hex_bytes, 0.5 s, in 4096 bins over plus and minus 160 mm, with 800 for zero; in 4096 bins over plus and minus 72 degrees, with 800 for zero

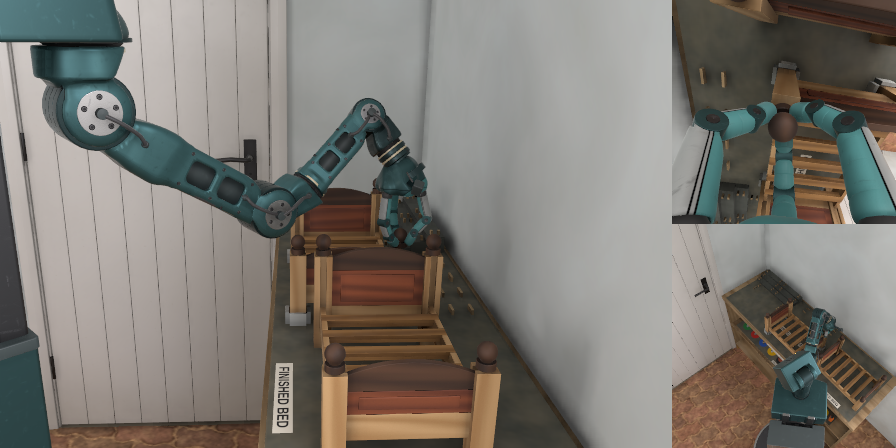R 133 391 1161, 2 100 -3, -96 3 29, 17, tips 0 -17 151, 13 8 152, -16 9 151. Base. Camera 580, 1 30 95, 100 -2 0

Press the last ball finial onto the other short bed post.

8018098827FD809800FCC800800800800800800800800800800800800
